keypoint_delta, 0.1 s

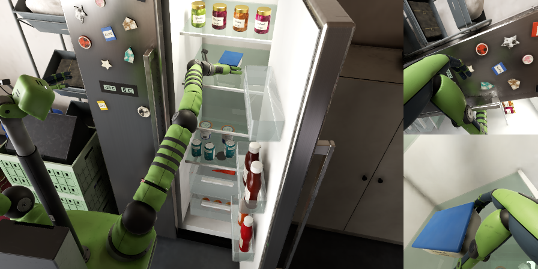R 139 876 1530, 29 47 83, 94 0 -33, 118, tips 15 -28 141, 23 110 144, 6 110 144. L -501 651 1041, 94 -10 34, 30 -25 -92, 118, tips 15 27 141, 23 -110 144, 6 -110 144. Camera 2161, 0 66 75, 100 -1 0

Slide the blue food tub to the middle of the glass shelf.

R500500500505500499496500502t500503501i500495500m500495500 L500500500500500500500500500
